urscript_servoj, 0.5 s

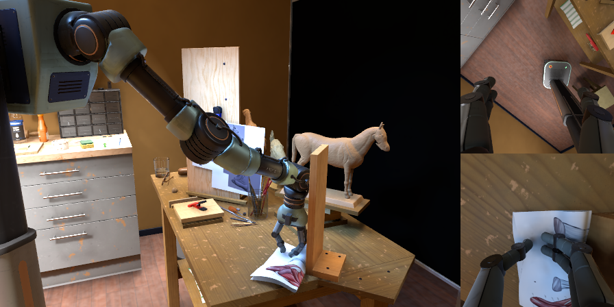R joints 12 40 43 48 -69 60, 386 -584 798, 0 8 -100, -4 -100 -8, 12, tips 0 -16 146, 12 14 146, -12 13 146. L joints 14 125 138 -55 76 -51, 314 328 1298, 0 0 -100, 0 -100 0, 126, tips 0 75 145, 12 -74 147, -12 -74 147. Torso joints 860. Camera -561 -846 1353, 87 42 -25, 43 -90 -1
servoj([0.2178, 0.6979, 0.7590, 0.8298, -1.2047, 1.0492]) # right
rq_move(230) # right
set_thumb([0.000, -0.016, 0.146]) # right
set_index([0.012, 0.014, 0.146]) # right
set_middle([-0.012, 0.013, 0.146]) # right
servoj([0.2444, 2.1779, 2.4013, -0.9655, 1.3237, -0.8950]) # left
rq_move(0) # left
set_thumb([0.000, 0.075, 0.145]) # left
set_index([0.012, -0.074, 0.147]) # left
set_middle([-0.012, -0.074, 0.147]) # left
set_torso([0.860])

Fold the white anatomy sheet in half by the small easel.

servoj([0.1667, 0.6747, 0.8440, 0.7569, -1.1797, 1.1332]) # right
rq_move(212) # right
set_thumb([0.000, -0.016, 0.145]) # right
set_index([0.012, 0.021, 0.148]) # right
set_middle([-0.012, 0.025, 0.149]) # right
servoj([0.2315, 2.2100, 2.3981, -0.9476, 1.2979, -0.9094]) # left
